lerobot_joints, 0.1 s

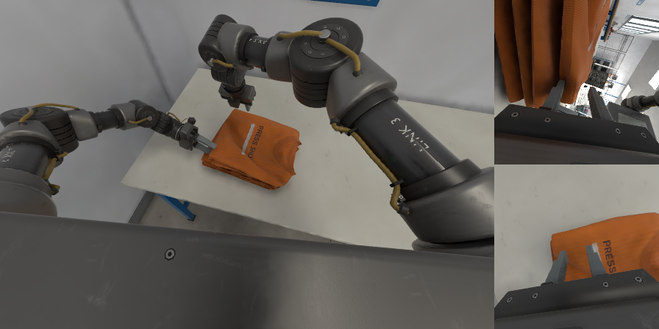R joints 96 -22 -109 45 -76 -5 -5, 642 69 181, 39 -12 -91, -29 -96 0, 36. L joints 67 44 -98 78 -35 57 -60, 489 174 97, -27 -91 -31, -9 -30 95, 45. Torso joints 767. Base. Head 5 60. Camera 117 6 646, 50 4 -87, 9 -100 0
{"right_j1.pos": 96.0, "right_j2.pos": -21.8, "right_j3.pos": -109.1, "right_j4.pos": 45.0, "right_j5.pos": -76.5, "right_j6.pos": -5.0, "right_j7.pos": -5.4, "right_grip.pos": 32, "left_j1.pos": 67.5, "left_j2.pos": 43.5, "left_j3.pos": -97.6, "left_j4.pos": 78.0, "left_j5.pos": -34.8, "left_j6.pos": 56.8, "left_j7.pos": -59.9, "left_grip.pos": 41, "t1.pos": 767.2, "forward.pos": 0.0, "left.pos": 0.0, "turn_left.pos": 0.0, "pan.pos": 5.0, "tilt.pos": 59.9}

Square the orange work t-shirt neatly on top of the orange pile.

{"right_j1.pos": 96.0, "right_j2.pos": -21.8, "right_j3.pos": -109.1, "right_j4.pos": 45.0, "right_j5.pos": -76.5, "right_j6.pos": -5.0, "right_j7.pos": -5.4, "right_grip.pos": 32, "left_j1.pos": 67.1, "left_j2.pos": 43.2, "left_j3.pos": -97.8, "left_j4.pos": 77.6, "left_j5.pos": -34.6, "left_j6.pos": 56.8, "left_j7.pos": -60.2, "left_grip.pos": 35, "t1.pos": 767.2, "forward.pos": 0.2, "left.pos": 0.0, "turn_left.pos": 0.0, "pan.pos": 5.0, "tilt.pos": 59.9}
